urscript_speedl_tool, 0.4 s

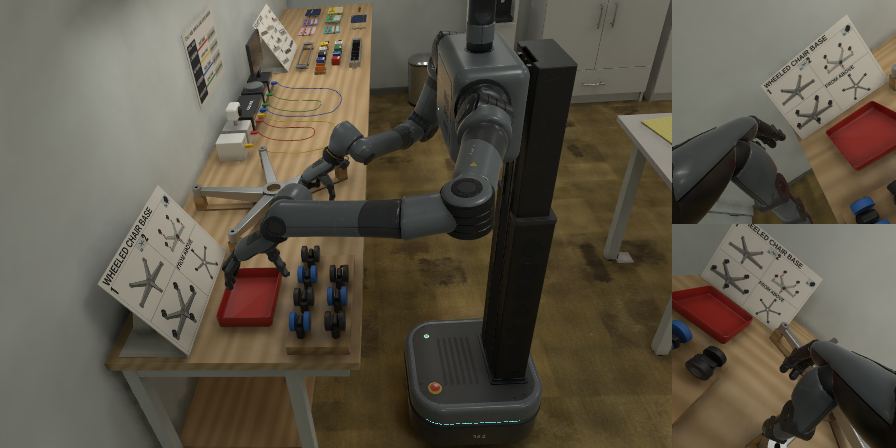R -138 896 1321, 1 100 -4, -100 1 6, 67, tips 17 5 123, 27 88 125, 6 89 125, -13 41 66. L -246 787 881, 0 100 0, 100 0 -1, 96, tips 17 13 122, 29 -106 123, 6 -107 125, -18 -107 121. Base. Camera 1032, -5 60 80, 100 9 0

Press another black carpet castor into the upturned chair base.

speedl(in_tool([0.218, 0.022, 0.037, -0.03, 0.04, 0.01]), a=5) # right
rq_move(77) # right
set_thumb([0.000, 0.000, 0.000]) # right
set_index([0.000, 0.000, 0.000]) # right
set_middle([0.000, 0.000, 0.000]) # right
set_ring([0.000, 0.000, 0.000]) # right
speedl(in_tool([0.000, 0.000, 0.000, 0.00, 0.00, 0.00]), a=5) # left
rq_move(0) # left
set_thumb([0.000, 0.000, 0.000]) # left
set_index([0.000, 0.000, 0.000]) # left
set_middle([0.000, 0.000, 0.000]) # left
set_ring([0.000, 0.000, 0.000]) # left
set_base([0.000, 0.000, 0.000])
